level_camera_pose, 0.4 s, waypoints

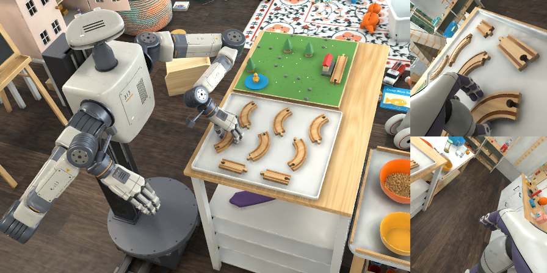R -315 996 723, 0 100 0, 93 0 -38, 96, tips 15 -12 123, 21 106 124, 4 106 125, -13 107 122, -28 104 102. L -66 1248 1164, 8 99 12, -90 2 44, 47, tips 15 -16 124, 23 -78 125, 6 -78 125, -10 -40 66, -22 -39 60. Base. Camera 2069, -9 72 68, 99 13 0
R421749431500600500593500462096t500500500i500500500m500500500r500500500l500500500 L483812541508599512410502544047t500500500i500500500m500500500r500500500l500500500 B500500500

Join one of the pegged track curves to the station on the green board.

L483812541508599512410502544037t500495500i501505500m500505500l500501501
